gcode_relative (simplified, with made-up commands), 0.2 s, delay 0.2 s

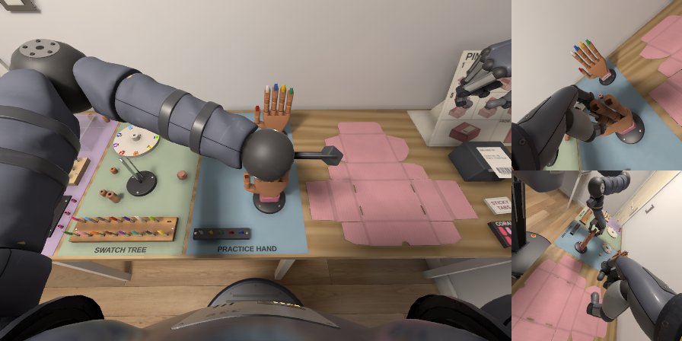R 440 -410 323, 0 0 -100, 8 100 0, 14, tips 17 26 106, 17 67 108, 6 43 74, -10 40 66, -21 39 60. L 413 -30 165, 3 1 -100, -100 0 -3, 21, tips 15 -29 124, 24 -65 126, 7 -65 125, -10 -40 62, -22 -39 57. Base. Head 0 56. Camera 121 0 590, 56 0 -83, 0 -100 0

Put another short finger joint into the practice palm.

T1 G91 G1 X0.0 Y0.0 Z0.0 A0.0 B0.0 C0.0 S14.1
T2 G91 G1 X0.1 Y-0.1 Z18.2 A0.0 B0.0 C0.0 S21.5
T2 M100 (ring) 0.1 -0.1 1.6
